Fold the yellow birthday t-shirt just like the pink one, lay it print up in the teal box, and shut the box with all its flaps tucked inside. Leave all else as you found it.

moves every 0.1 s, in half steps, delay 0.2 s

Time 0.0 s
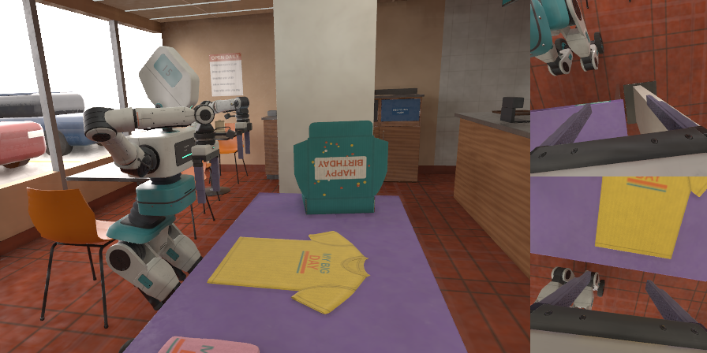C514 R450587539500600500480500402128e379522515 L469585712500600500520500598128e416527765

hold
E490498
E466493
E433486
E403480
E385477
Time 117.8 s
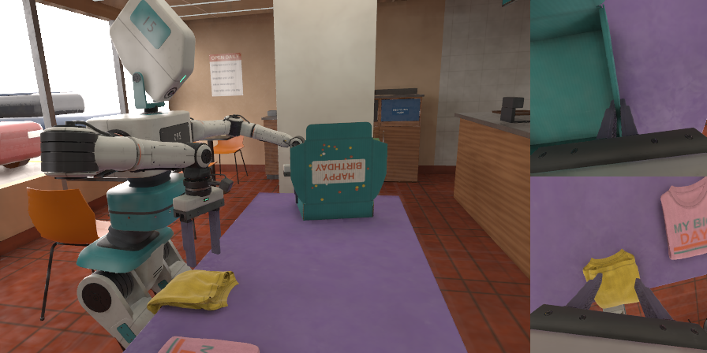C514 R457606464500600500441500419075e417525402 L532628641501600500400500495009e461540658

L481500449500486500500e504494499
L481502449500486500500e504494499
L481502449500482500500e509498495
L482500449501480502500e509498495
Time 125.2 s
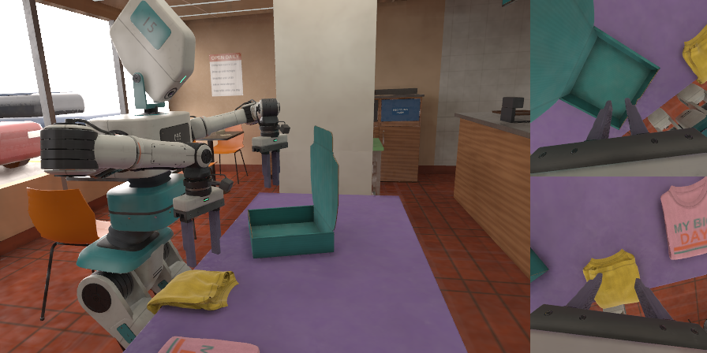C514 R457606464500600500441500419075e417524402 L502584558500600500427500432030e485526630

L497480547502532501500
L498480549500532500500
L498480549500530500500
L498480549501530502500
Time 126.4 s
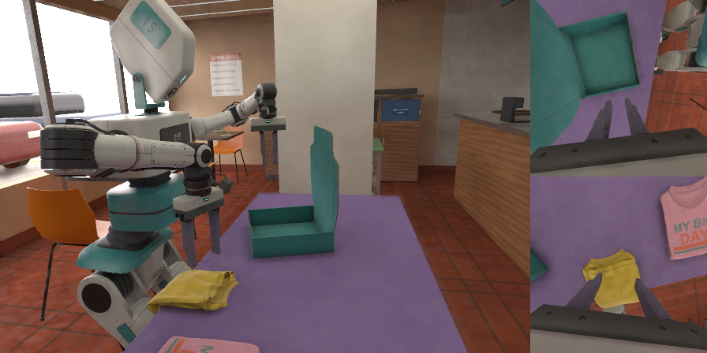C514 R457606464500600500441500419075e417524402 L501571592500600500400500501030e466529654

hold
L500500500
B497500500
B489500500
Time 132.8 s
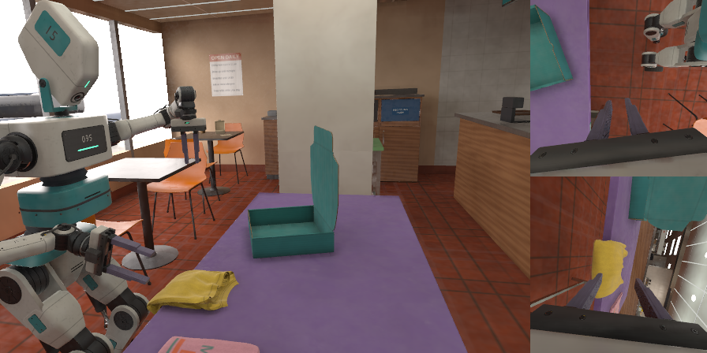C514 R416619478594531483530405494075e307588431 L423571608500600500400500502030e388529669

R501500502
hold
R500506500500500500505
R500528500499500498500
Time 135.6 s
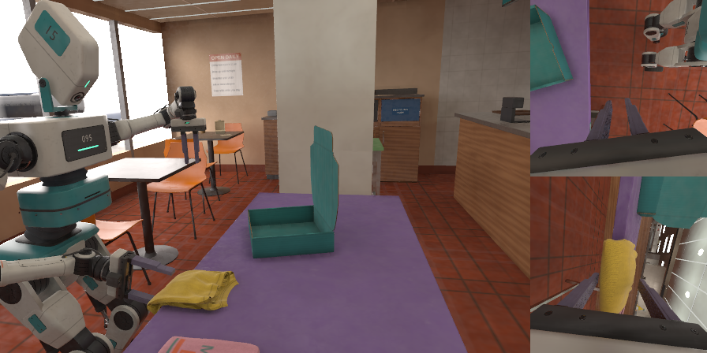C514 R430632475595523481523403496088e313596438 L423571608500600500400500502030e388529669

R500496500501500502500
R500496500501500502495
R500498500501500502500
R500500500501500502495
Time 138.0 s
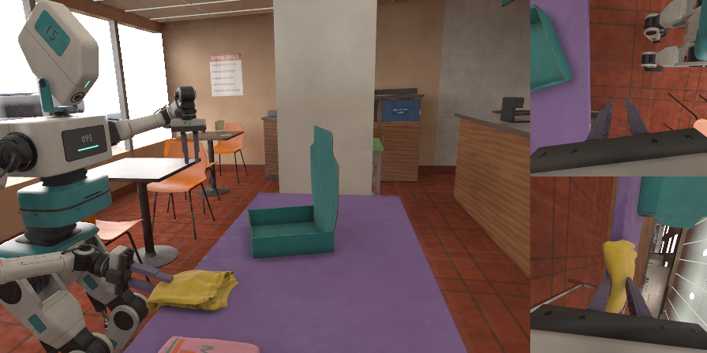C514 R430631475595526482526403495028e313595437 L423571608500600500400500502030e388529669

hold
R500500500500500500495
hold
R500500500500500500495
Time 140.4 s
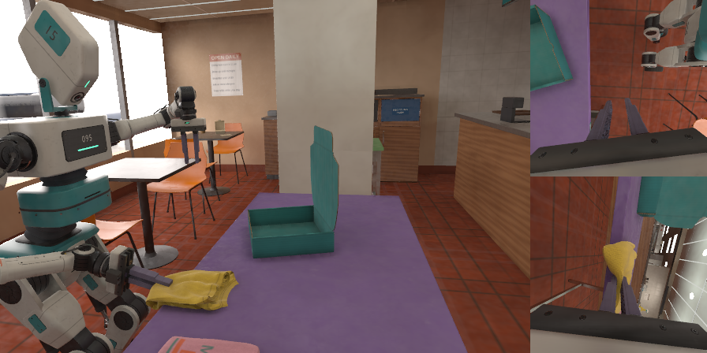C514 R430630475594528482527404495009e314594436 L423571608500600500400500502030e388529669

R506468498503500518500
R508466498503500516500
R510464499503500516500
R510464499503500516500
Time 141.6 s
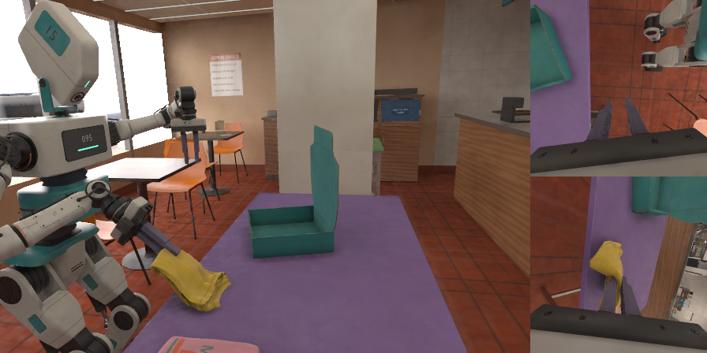C514 R437607473575565486564424488009e336583430 L423571608500600500400500502030e388529669

R516462497505500522500
R514462498503502522500
R514462498503502522500
R513462496505500522500
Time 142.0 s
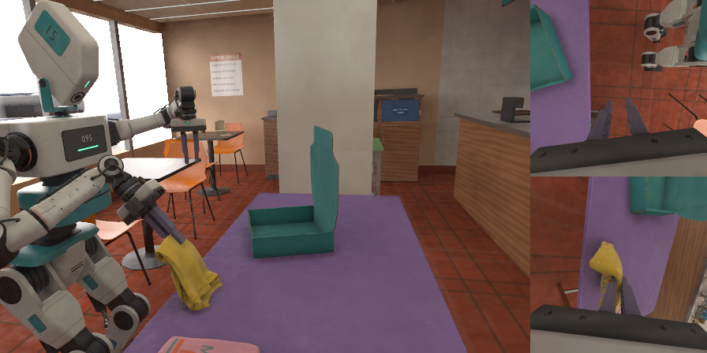C514 R441597473561578488577438485009e352577433 L423571608500600500400500502030e388529669

R511464496505500522500
R510466499505500522500e547452511
R508464500505500522500e544440506
R504462499505500522500e537440505
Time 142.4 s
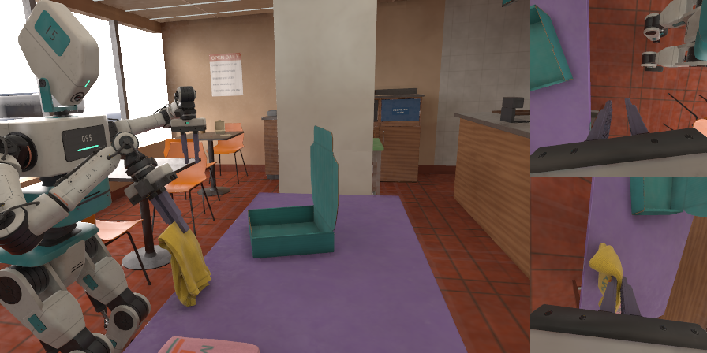C514 R444589472546588491587453483009e364569436 L423571608500600500400500502030e388529669

R500464500505500522505e531444507
R498462501503500518500e525446505
R496460501502500514500e517446501
R492460500502500512500e513450500
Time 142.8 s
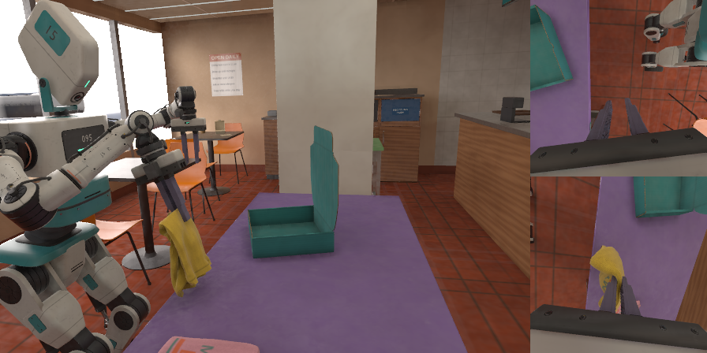C514 R444582472533594494592466482009e370559437 L423571608500600500400500502030e388529669

R490462501502500512500e514450504
R486462502504500513500e509448501
R484460503504500513500e507448502
R482460503502500514500e507454504
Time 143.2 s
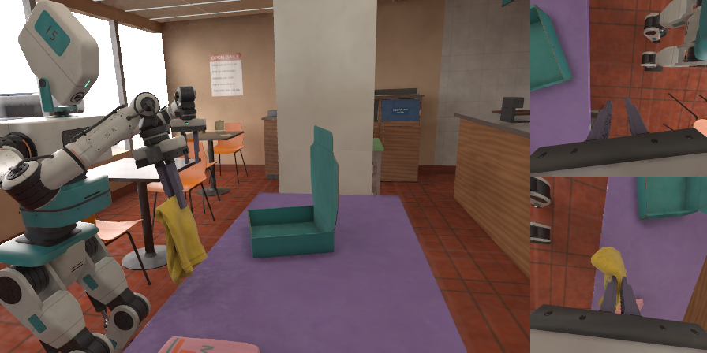C514 R442573472523597495595476482009e373547438 L423571608500600500400500502030e388529669

R480464504502500512500e504458505
R488478502500500508500e498474501
Re501492502
R500500500
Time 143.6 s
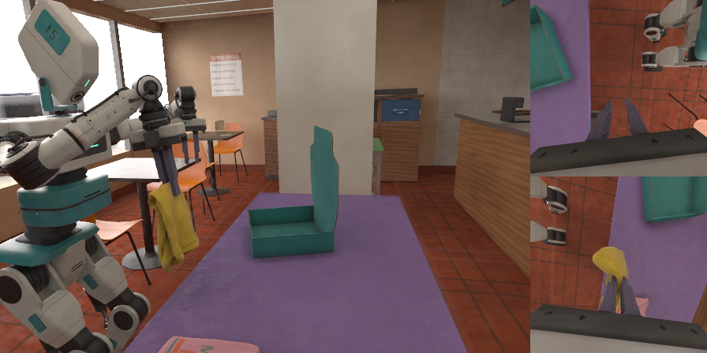C514 R438565473515599497597485481009e375536439 L423571608500600500400500502030e388528669

hold
hold
hold
hold
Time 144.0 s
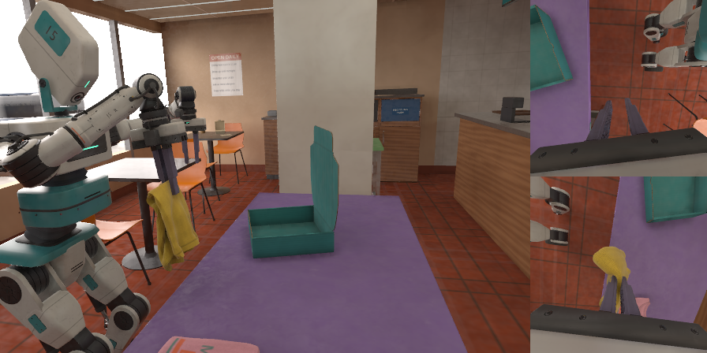C514 R438565473513599497597486481009e375535439 L423571608500600500400500502030e388529669

hold
hold
hold
hold
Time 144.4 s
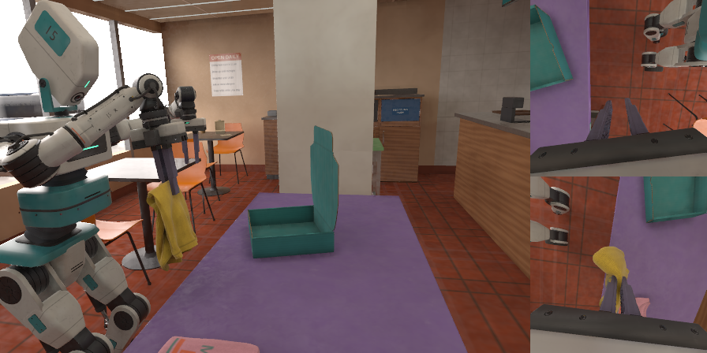C514 R438565473513599497597486481009e375535439 L423571608500600500400500502030e388529669

hold
hold
hold
hold
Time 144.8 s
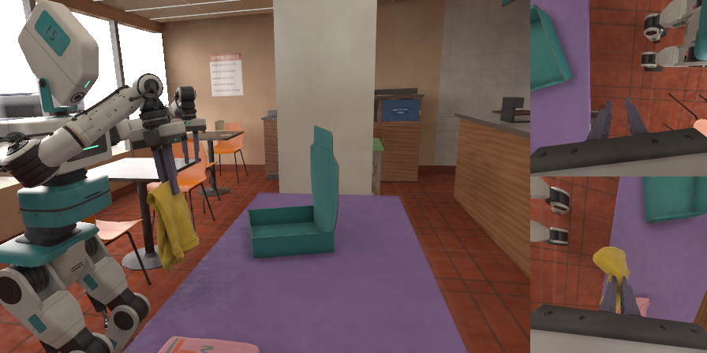C514 R438565473513599497597486481009e375535439 L423571608500600500400500502030e388529669

hold
hold
hold
hold
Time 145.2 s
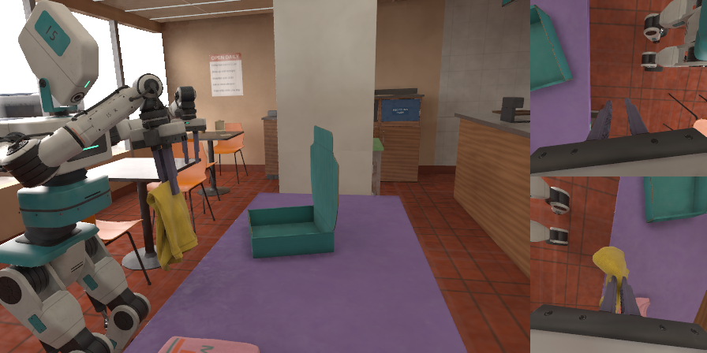C514 R438565473513599497597486481009e375535439 L423571608500600500400500502030e388529669

hold
hold
hold
hold
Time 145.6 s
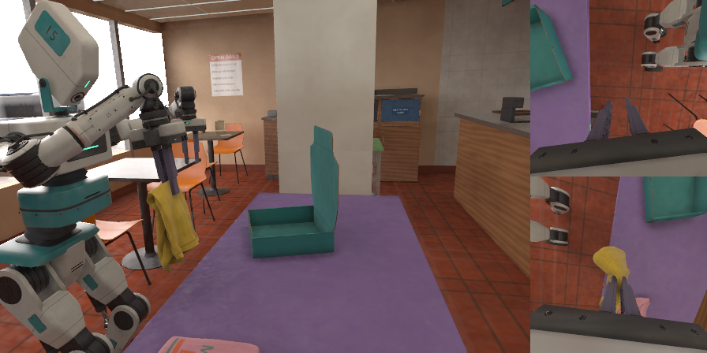C514 R438565473513599497597486481009e375535439 L423571608500600500400500502030e388529669

hold
hold
hold
hold
hold
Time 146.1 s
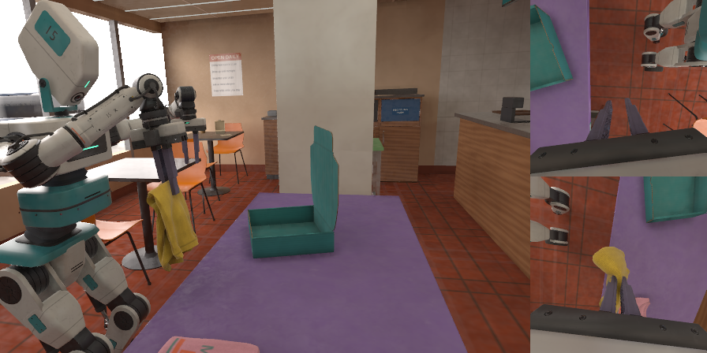C514 R438565473513599497597486481009e375535439 L423571608500600500400500502030e388529669

R496496514502512499500e498490499 L506498505
R492492528504526501500e501478504 L511494509499500498500
R491492532504528501500e504476507 L514494510
R493494531504528501500e502476506 L513494509499502498500
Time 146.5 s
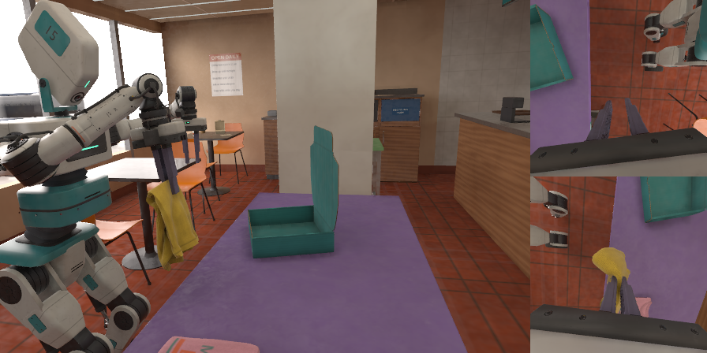C514 R438564475514599497596486475009e375534439 L424571608500600500400500502030e388529669

R492494530504528501500e502476506 L512494507
R491492532504528501500e502474508 L513494509501502498500
R492492534504528501500e500470508 L513494509
R493494533504528501500e501470510 L513494509499500498500
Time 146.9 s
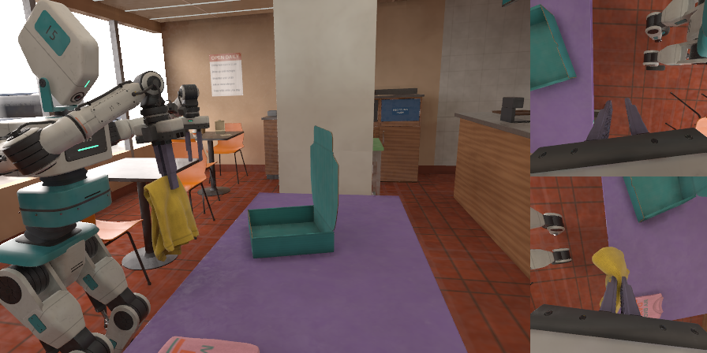C514 R436563483512599497587488451008e375527441 L427569611502600500400502503030e387529670

R495496533504530501500e501474510 L512492507
R495496533504530501500e502472512 L512492507499502498500
R493496533504528501500e502470514 L512494507
R496496535504528501500e503470516 L511494507501500498500
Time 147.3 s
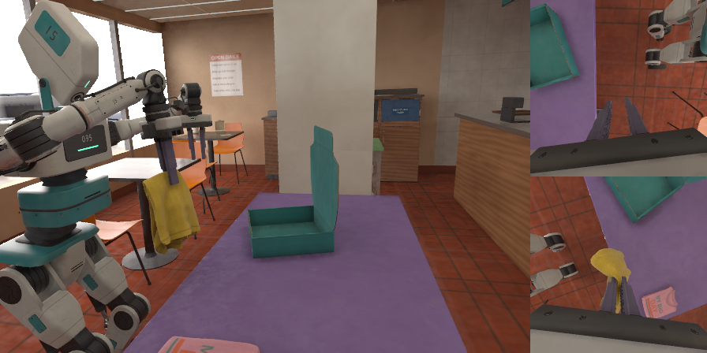C514 R434562491511599497573490433008e376521444 L430568612503600499400503504030e388528669

R496498535504528501500e505480517 L510494505501500496500
R496498535504528501500 L512494505499502496500
R496498535505528503500 L512494505
R498498536507528502500 L511494503499504498500
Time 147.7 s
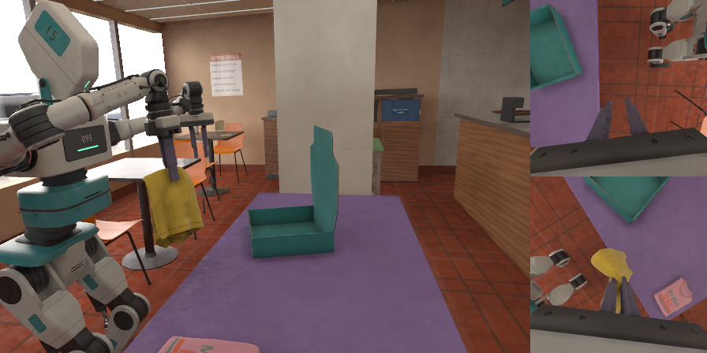C514 R433561497510599498559492420008e377517446 L432567613505600499400505505030e388528669

R498500536507528502500 L511494503
R497500537507528502500 L511494503501504498500
R497500539507528502500 L512494505501504498500
R499500538507528502500 L510492505499504498500
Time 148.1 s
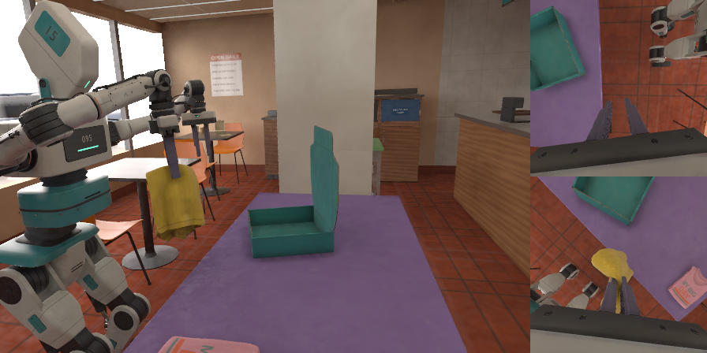C514 R433561505508600500540497408008e379516451 L435565614506600499400506507030e388528669

R499500538507528504500 L509492503499504498500
R499500538507528504500 L509494503499504498500
R500500540507528502500 L511494501499504498500
R500500540505528503500e506490521 L511494501499504498500
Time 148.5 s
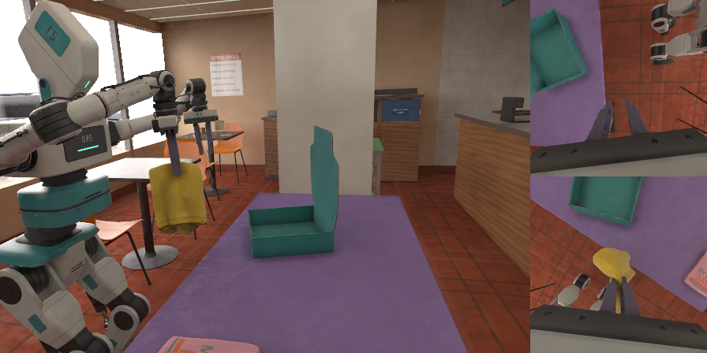C514 R432561514506600504519503402008e382516455 L437564615508600499401508510030e388528669

R500500540505528503500 L509494501501504498500
R502498541507528502500 L509494503501504498500
R502500541507528502500 L511494503499504498500
R501500537507528502500 L509494501
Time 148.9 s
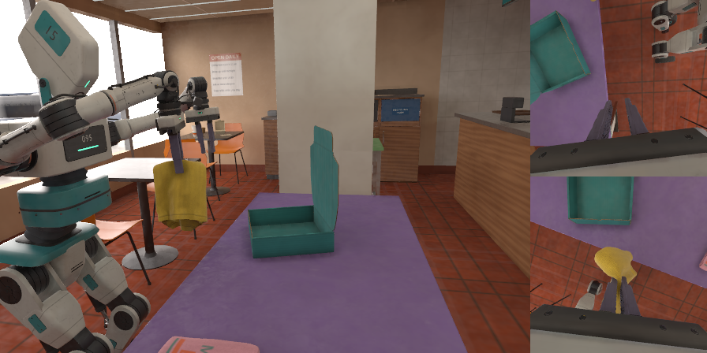C514 R432561523505600507497507400008e384514461 L439562616509600498401509514030e389527668

R501500523504516501500
hold
L500500500
hold
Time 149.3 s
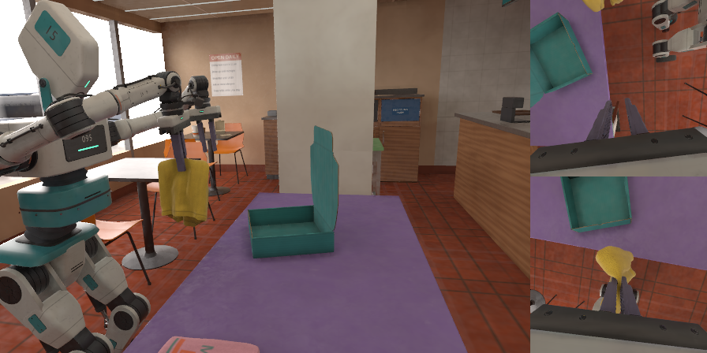C514 R433561530506599510482510402008e386514465 L441561616510600498402510515030e389527668

R500500500500502500500
hold
B503500502
B511500506
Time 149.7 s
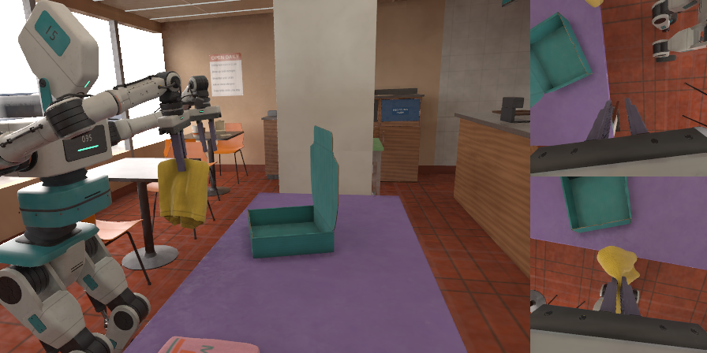C514 R433561529506599510481511402008e386514465 L441561616510600498402510515030e389527668

B523500511
L504502499500500500500 B534501516
B543501522
L502502501 B551501526
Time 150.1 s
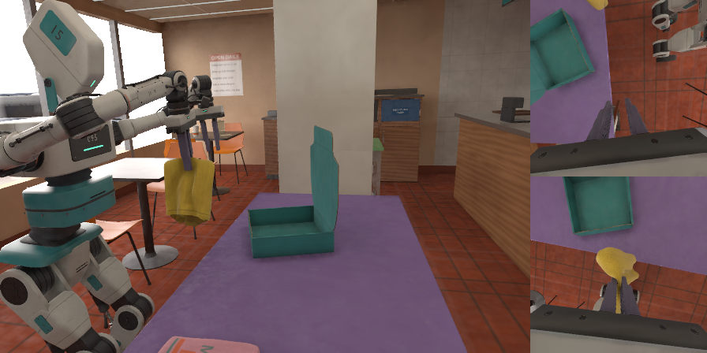C514 R442561531506599510484511402008e397514465 L448561618510599498401510512030e395527668

R500500502 L500502502 B558501529
B562502530
B563502532
B563502532
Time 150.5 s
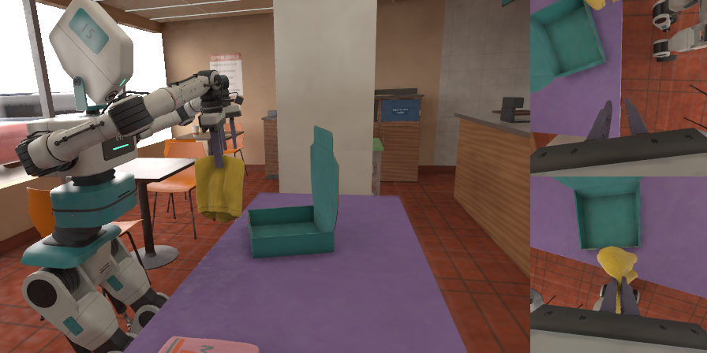C514 R465561538505599510492511401008e420514468 L464561624510599499401510504030e405527670

B562502531
B559502529
B553501527
B545501523
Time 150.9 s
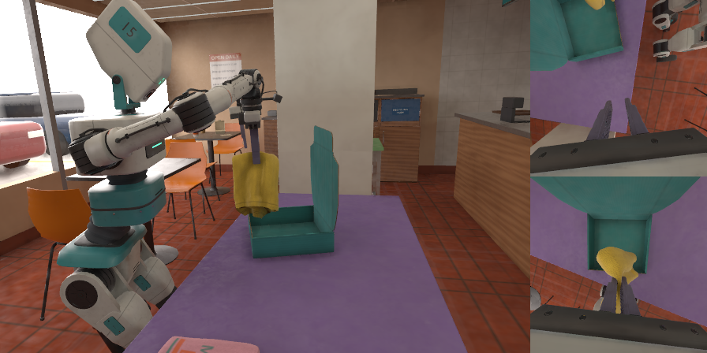C514 R497561550503599511502511401008e465514477 L486561636510599500401510493030e424527675

B536501518
L498498498 B526500513
B515500508
R498498498
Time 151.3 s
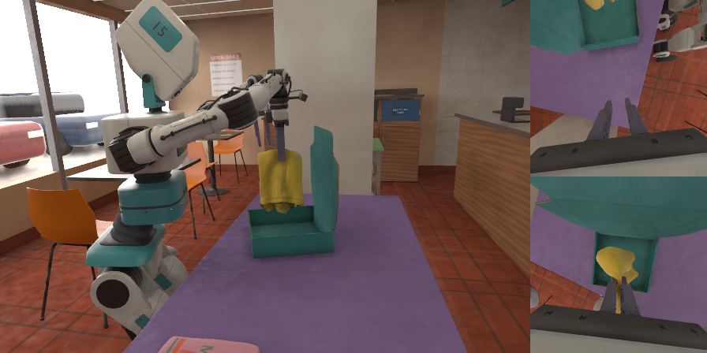C514 R513561557503599511508511401008e482514482 L497561643510600500401510488030e432527678

L498498500
hold
hold
hold
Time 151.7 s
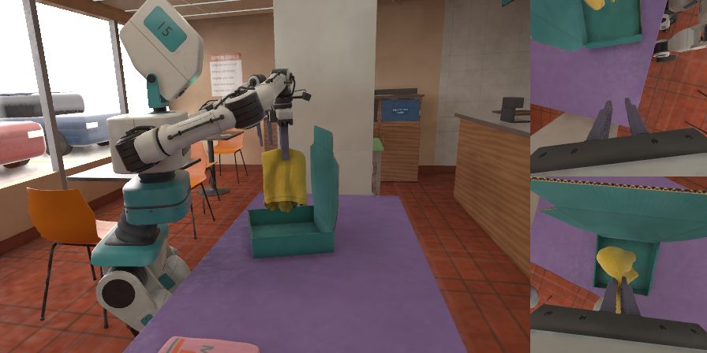C514 R514561558503599511509511401008e487514483 L498561643510599501401510487030e434527679

hold
hold
hold
hold
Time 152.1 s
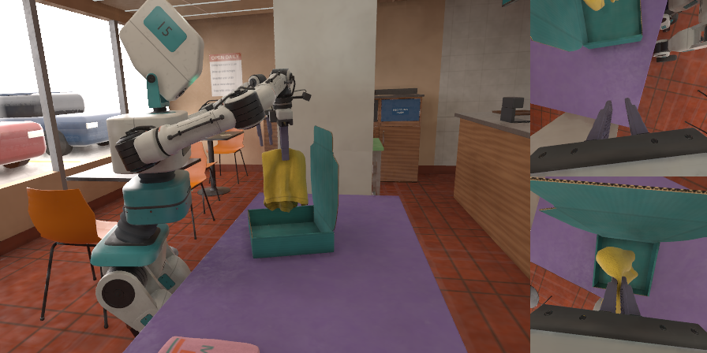C514 R514561558503599511509511401008e487514483 L498561643510599501401510487030e434527679

hold
hold
hold
hold
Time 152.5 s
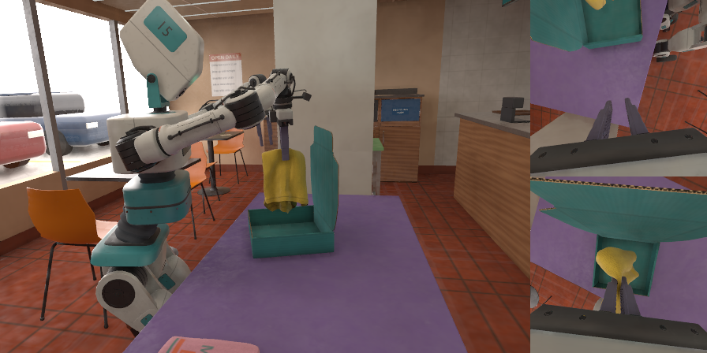C514 R515561558503599511509511401008e487514483 L498561643510599501401510487030e434527679

hold
hold
hold
hold
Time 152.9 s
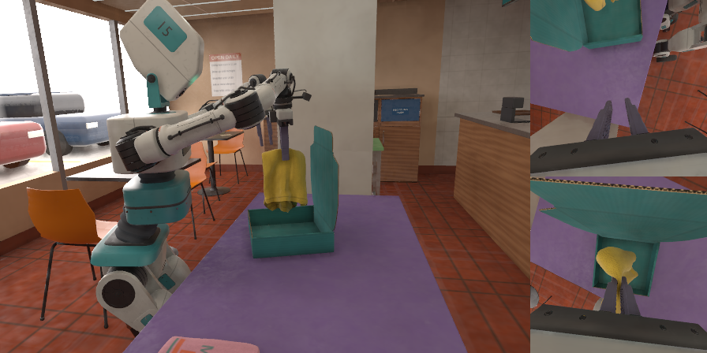C514 R515561558503599511509511401008e487514483 L498561643510599501401510487030e434527679

hold
hold
hold
hold
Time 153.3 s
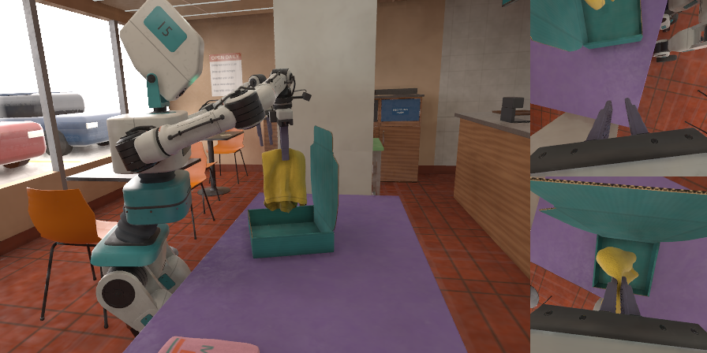C514 R515561558503599511509511401008e487514483 L498561643510599501401510487030e434527679

hold
hold
hold
hold
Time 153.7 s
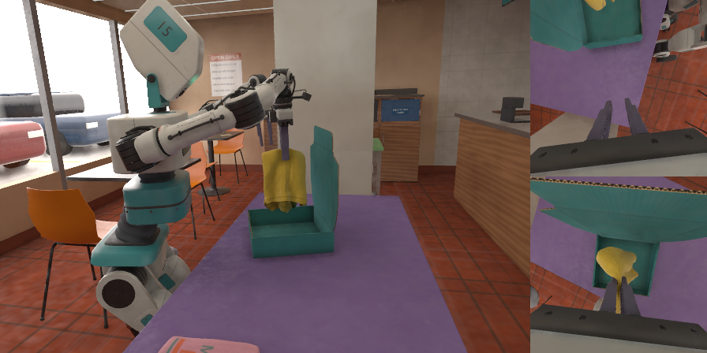C514 R515561558503599511509511401008e487514483 L498561643510599501401510487030e434527679

hold
R497500534504500500500
R491502568508500500500
R489504580508498500500
R491504576510498498500
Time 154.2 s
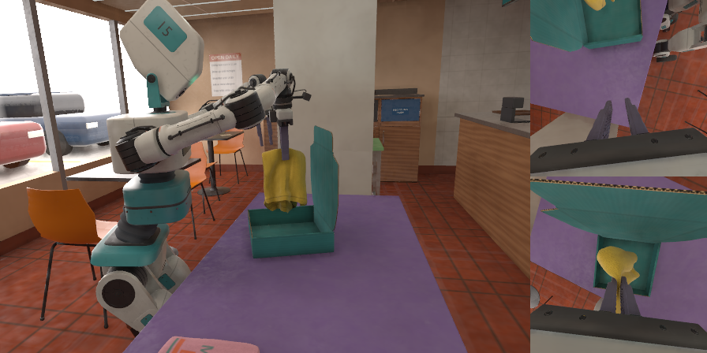C514 R514561561503599512509512401008e487514485 L498561643510599501401510487030e434527679

R493504570510500498500
R493504566510500500500e497504542
R493506564510498500500e495502536
R495508560510498500500
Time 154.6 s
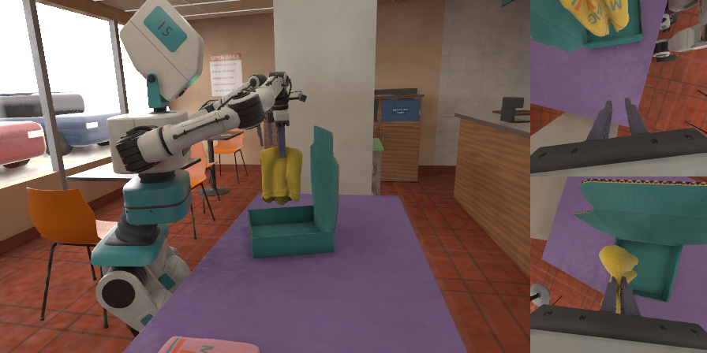C514 R512562578503598518509518402008e487515497 L498561643510599501401510487030e434527679

R495510558510500500500
R495514558510500500500
R497520558510500500500
R497522558510500500500
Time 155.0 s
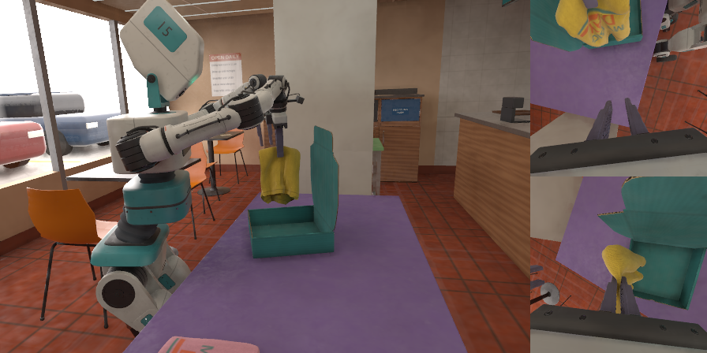C514 R511564592502597525510525404008e486517506 L498561643510599501401510487030e434527679

R497526554510500500500
R497528546510500500500
R499530534510500500500
R500532522510500500500e506518494
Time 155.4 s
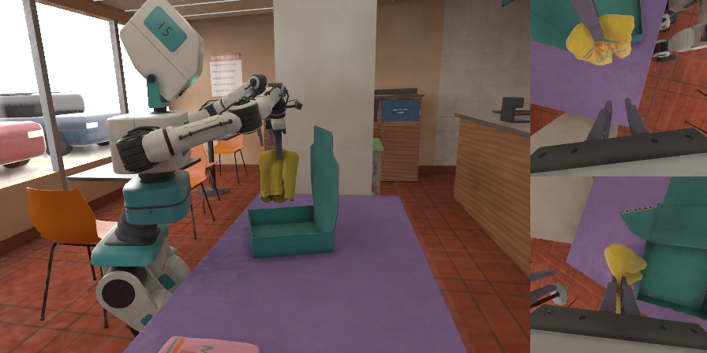C514 R510569605502595532510531406008e485521514 L498561643510599501401510487030e434527679

R500536512
R500540504504498502500
R500544502
R500546500500500502500
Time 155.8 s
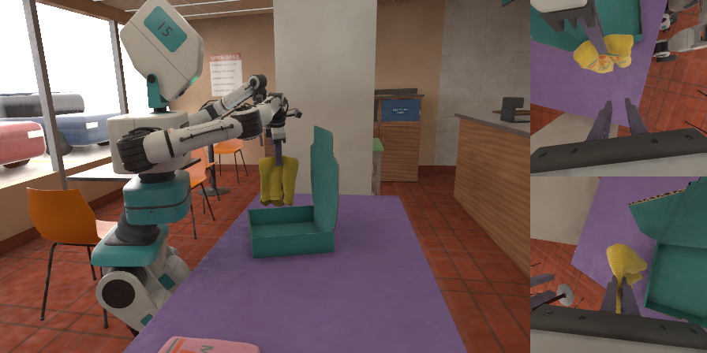C514 R510577610502593537510537408008e486526514 L498561643510599501401510487030e434527679

R498540500
R500532498500500502500
R502520492
R502510486500500502500
